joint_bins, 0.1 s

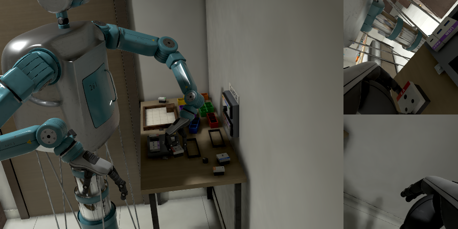R joints -47 46 40 144 47 -66 20, 277 -390 237, 0 0 -100, 100 0 0, 96, tips 15 -12 123, 21 106 124, 4 106 125. L joints 72 30 -112 78 -53 53 50, 373 104 77, 15 -26 -95, 86 50 0, 25, tips 15 -19 124, 14 -73 125, 7 -44 67. Torso joints 418. Base. Camera 683 -1116 841, -23 87 -43, 97 21 -8

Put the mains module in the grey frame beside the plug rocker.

128 128 128 128 128 128 128 255 128 128 128 128 128 128 128 128 128 128 142 124 143 125 104 150 26 128 128 128 128 128 128 128 128 127 128 128 128 128
